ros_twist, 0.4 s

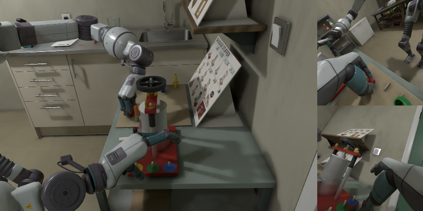R 823 -255 974, 54 51 -67, 63 28 72, 119, tips 21 -14 152, 30 130 154, 6 130 154. L 686 136 878, 1 -1 -100, 36 93 0, 5, tips 21 -39 153, 25 -75 155, 9 -54 85. Base. Camera 875 -734 1419, -6 86 -51, 100 4 -6

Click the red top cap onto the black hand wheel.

right_twist: {linear: {x: 0.000, y: 0.000, z: 0.000}, angular: {x: 0.00, y: 0.00, z: 0.00}}
right_gripper: {position: 0.119}
right_thumb: {thumb_x: 0.000, thumb_y: 0.000, thumb_z: 0.000}
right_index: {index_x: 0.000, index_y: 0.000, index_z: 0.000}
right_middle: {middle_x: 0.000, middle_y: 0.000, middle_z: 0.000}
left_twist: {linear: {x: 0.000, y: 0.000, z: 0.064}, angular: {x: 0.00, y: 0.00, z: 0.00}}
left_gripper: {position: 0.000}
left_thumb: {thumb_x: 0.000, thumb_y: 0.000, thumb_z: 0.000}
left_index: {index_x: 0.000, index_y: 0.000, index_z: 0.000}
left_middle: {middle_x: 0.000, middle_y: 0.000, middle_z: -0.011}
cmd_vel: {linear: {x: 0.000, y: 0.000}, angular: {z: 0.000}}
